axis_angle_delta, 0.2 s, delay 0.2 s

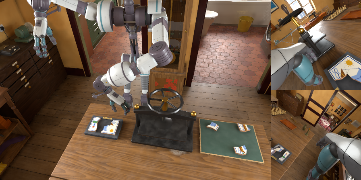R 561 -408 581, 0 0 -100, 100 0 0, 119, tips 21 -14 152, 30 130 154, 6 130 155. L 607 -26 104, 3 8 -100, -26 -96 -8, 64, tips 22 -16 153, 30 -100 155, 6 -100 155. Base. Camera 1468 242 1098, -73 -13 -67, -12 99 -6

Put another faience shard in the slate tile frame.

right position: 0.0 0.0 -0.1; rotation: -0.87 0.46 -0.18 0.2; thumb: 0.0 0.0 0.0
left position: -6.7 8.3 5.1; rotation: -0.01 0.08 -1.00 9.1; gripper: 6.5; thumb: 0.0 0.0 0.0; index: 0.0 0.0 0.0; middle: 0.0 0.0 0.0
base: 0.0 0.0 0.0
